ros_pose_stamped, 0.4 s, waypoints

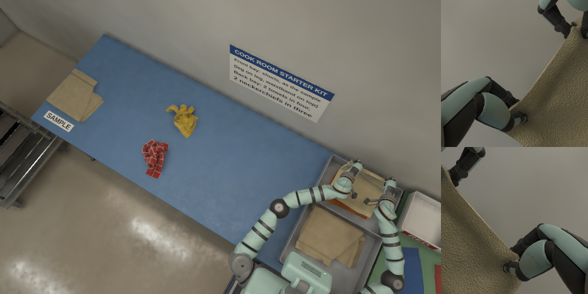R 825 -185 209, 60 0 -80, 79 8 60, 1, tips 9 27 104, 18 39 105, 3 43 108. L 826 -29 210, 61 0 -79, -78 18 -60, 0, tips 14 -29 104, 19 -42 105, 3 -41 107. Base. Camera 118 278 1707, 28 19 -94, 51 -86 -2
right_pose: {position: {x: 0.8255, y: -0.1853, z: 0.2094}, orientation: {x: 0.642, y: 0.697, z: 0.216, w: 0.235}}
right_gripper: {position: 0.0014}
right_thumb: {thumb_x: 0.0094, thumb_y: 0.0272, thumb_z: 0.1037}
right_index: {index_x: 0.0176, index_y: 0.0392, index_z: 0.1045}
right_middle: {middle_x: 0.0026, middle_y: 0.0432, middle_z: 0.1078}
left_pose: {position: {x: 0.8258, y: -0.0294, z: 0.2104}, orientation: {x: -0.607, y: 0.727, z: -0.207, w: 0.246}}
left_gripper: {position: 0.0000}
left_thumb: {thumb_x: 0.0138, thumb_y: -0.0291, thumb_z: 0.1040}
left_index: {index_x: 0.0188, index_y: -0.0418, index_z: 0.1054}
left_middle: {middle_x: 0.0025, middle_y: -0.0414, middle_z: 0.1071}
base: {forward: 0.0000, left: 0.0000, turn_left: 0.000}

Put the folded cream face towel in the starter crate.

right_pose: {position: {x: 0.8159, y: -0.1852, z: 0.1711}, orientation: {x: 0.655, y: 0.710, z: 0.175, w: 0.190}}
right_gripper: {position: 0.0000}
right_thumb: {thumb_x: 0.0172, thumb_y: 0.0620, thumb_z: 0.0860}
right_index: {index_x: 0.0146, index_y: 0.0167, index_z: 0.0913}
right_middle: {middle_x: 0.0052, middle_y: 0.0254, middle_z: 0.0971}
left_pose: {position: {x: 0.8164, y: -0.0287, z: 0.1721}, orientation: {x: -0.619, y: 0.741, z: -0.166, w: 0.199}}
left_thumb: {thumb_x: 0.0177, thumb_y: -0.0632, thumb_z: 0.0858}
left_index: {index_x: 0.0138, index_y: -0.0166, index_z: 0.0900}
left_middle: {middle_x: 0.0054, middle_y: -0.0261, middle_z: 0.0971}
